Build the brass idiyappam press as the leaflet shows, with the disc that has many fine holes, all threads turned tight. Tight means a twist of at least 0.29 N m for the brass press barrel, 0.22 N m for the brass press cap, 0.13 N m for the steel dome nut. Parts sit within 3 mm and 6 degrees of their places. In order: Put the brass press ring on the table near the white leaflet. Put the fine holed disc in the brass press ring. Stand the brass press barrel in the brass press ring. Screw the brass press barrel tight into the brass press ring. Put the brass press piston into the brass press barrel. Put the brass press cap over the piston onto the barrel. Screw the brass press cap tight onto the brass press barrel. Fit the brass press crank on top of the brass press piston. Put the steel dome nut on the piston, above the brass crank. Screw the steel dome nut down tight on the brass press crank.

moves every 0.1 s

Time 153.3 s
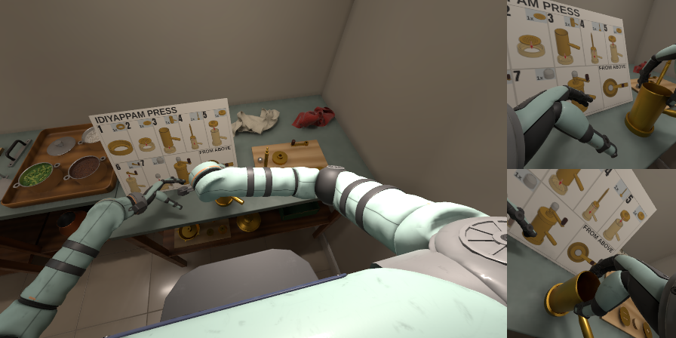C556 R473639331500600499505501600049t510508604i520569605m506569605e547600307 L439647326576564508511500401081t513507604i520414605m505414605e393610228 E487554

hold
Rt506517499i499492500m499492499 Lt500502499i500498499m500498500
Rt502506500i499497500m500497500
Rt500499500i500501500m500501500 Lm500498500
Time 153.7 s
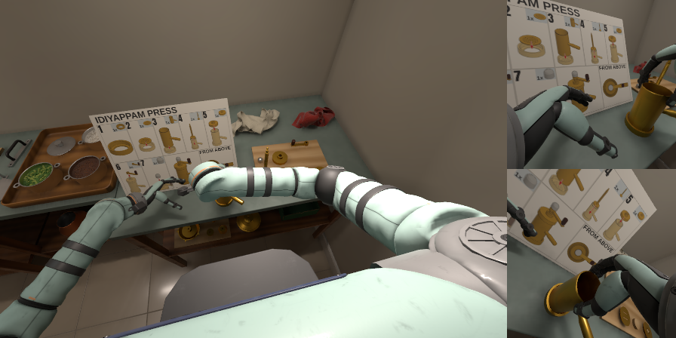C556 R473639331500600499505501600051t510507604i520570605m506570605e547600307 L439647326576564508511500401081t513509604i520413605m505412605e393610228 E487554

Rt500499500i500501500
Rt500498500i500502500m500502500
Rt500498500i500502500m500502500
Rt500495500i500505500m500505500
